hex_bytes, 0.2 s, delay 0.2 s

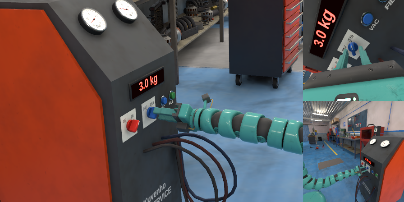R -10 573 1523, -86 0 51, 36 71 60, 33. Camera 1272, -2 33 94, 100 7 0

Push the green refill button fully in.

95D92F7BE800800800F99
